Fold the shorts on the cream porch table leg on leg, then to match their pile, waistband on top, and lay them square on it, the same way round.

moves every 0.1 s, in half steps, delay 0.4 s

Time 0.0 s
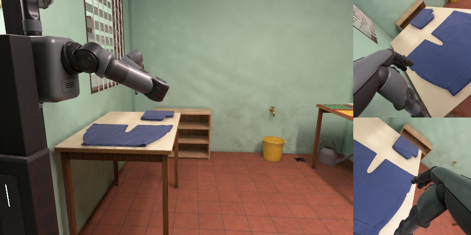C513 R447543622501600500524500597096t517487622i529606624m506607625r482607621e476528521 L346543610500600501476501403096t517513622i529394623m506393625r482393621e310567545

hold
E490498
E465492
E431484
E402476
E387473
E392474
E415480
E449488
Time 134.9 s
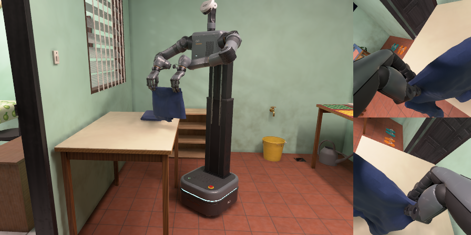C513 R455552729504600506441507420004t515529623i524550625m506549626r487547621e470496837 L494550700504600505559493580004t518468624i524447625m506448627r487451622e572492655

L499498502 B500500424
B500500421
B500500418
R502498502 L502498500 B500500417
Li498525488 B500500417
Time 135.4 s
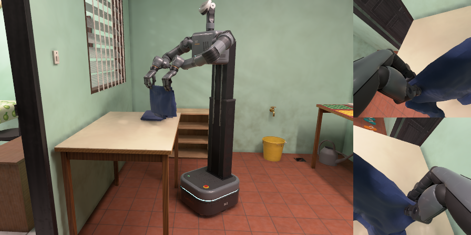C513 R449552760506600504423507437004t515529623i524550625m506549626r487547621e490496861 L479550723505600504577493563004t519468624i524447625m506448627r487452622e544492659

B500500418
B500500419
B500500421
B500500426
B500500431
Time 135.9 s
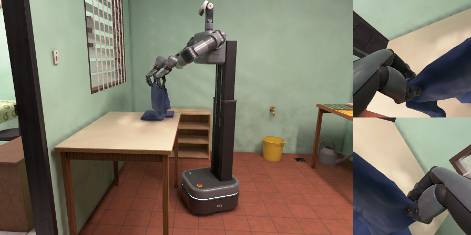C513 R450552796507600503408507460004t514529623i524550625m506549626r487547621e521496883 L469550752506600502592493540004t519468624i524447626m506448627r487452621e511492675

Lt503459480 B500500436
B500500442
R499498498 B500500450
B500500458
B500500467
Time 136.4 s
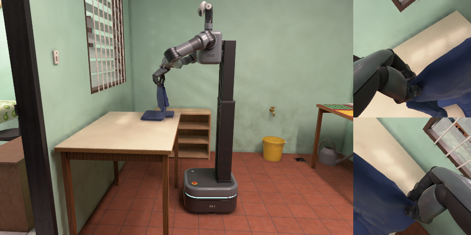C513 R464552833507600500401507490004t514529623i524550625m506549626r487547621e553496894 L468550785507600500599493511004t520468624i524446626m506448627r487452621e487492696

L500498496 B500500475
R500498496 B500500484
L500500496 B500500492
R498498496
hold
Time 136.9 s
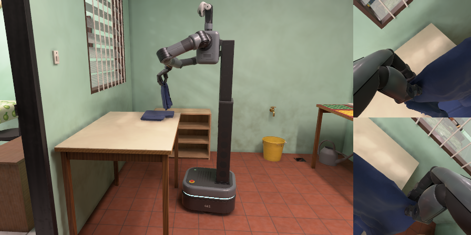C513 R474552849507600499400507505004t514529623i524550625m506549626r487548621e572496896 L471550801507600499600493496004t521468624i524446626m506448626r487452621e477492710

R500500500
hold
hold
hold
hold
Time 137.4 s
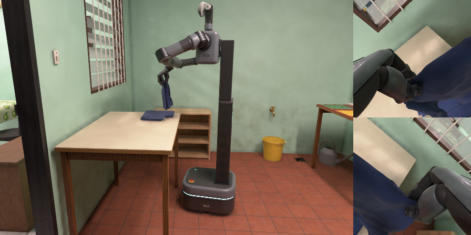C513 R475552850507600499400507506004t514529623i524550625m506549626r487548621e573497896 L472550801507600499600493494004t521468624i524446626m506449626r487452621e476492711

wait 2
R503498496 L503498496
R505498493 L505498493
R508500486 L508500486
R512500480 L513500479
R515498473 L515498473
R517498470 L516498471
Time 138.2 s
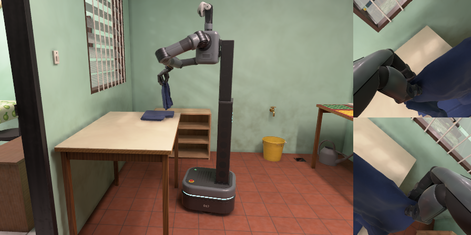C513 R475552849507600499400507506004t514529623i524550625m506549626r487548621e573497896 L472550801507600499600493494004t521468624i524446626m506449626r487452621e476492710

R518500467 L516500466
R516500466 L516502463
R513502465 L515502464
R511502466 L511502466
R509508467 L508508468499500498500e508492473
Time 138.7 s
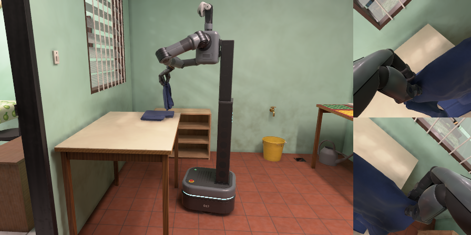C513 R478552843507600499400507506004t514529623i524550625m506550626r487548621e574500894 L475550795507600500600493494004t521468624i524446626m506449626r487452621e478492704

R507512471499500498500 L507514471e507492476
R505516476 L505516476499500498500
R504516482501500497500 L504514482
R502512487 L502512487499500498500
R501506493 L502508492
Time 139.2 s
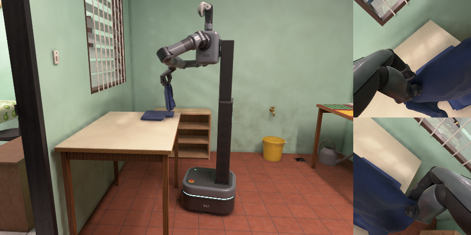C513 R482554833507600499400507506004t514529623i524550625m506549626r487548621e572505891 L479552785507600499600493494004t521468624i524446626m506449626r487452621e480490696

R501504497 L500504496
R500504500 L500504500
R498506501 L500506500
R498510501499500498500 L500510500501500497500
R497514499 L497514499
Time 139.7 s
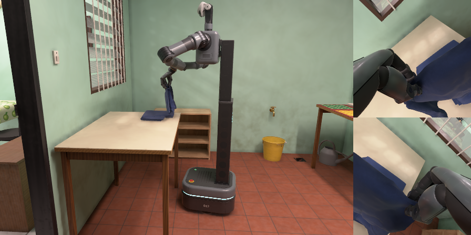C513 R482557830509600500401509506004t514529623i524550625m506549626r487548621e571508889 L479555782508600499600492495004t521468624i524446626m506449626r487452621e482491693

R496518500 L495518498
R494520501 L493522499
R494524501501500497500 L494524501499502498500
R491526500 L491524500
R487528501501500497500 L488526500501500497500e500502504
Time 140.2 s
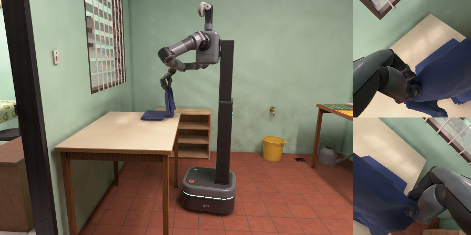C513 R481561830509600499401509506004t514529623i524550625m506549626r487548621e570509888 L478559782509600499599491495004t521468624i524446626m506449626r487452621e482492693

R484528500500500496500 L484530500500500496500e499500503
R479530500 L479532500500500496500e499502503
R476532502498500497500 L476532502500500496500
R476534502500500496500 L476532502500500496500
R474534503500500496500 L473534501500500496500
